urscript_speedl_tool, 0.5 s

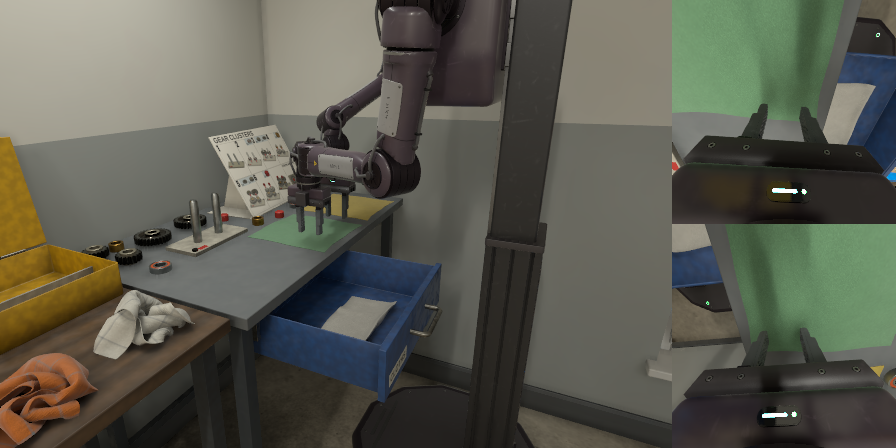R -3 391 1245, 1 100 -1, -89 1 45, 45. L -75 391 1103, 1 100 0, 89 -1 -46, 46. Base. Camera 1237, 0 32 95, 100 1 0

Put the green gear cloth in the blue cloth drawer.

speedl(in_tool([-0.019, 0.123, -0.003, -0.01, -0.01, 0.00]), a=5) # right
rq_move(143) # right
speedl(in_tool([0.018, -0.123, -0.001, 0.00, 0.01, -0.01]), a=5) # left
rq_move(139) # left
set_base([0.000, 0.000, 0.000])
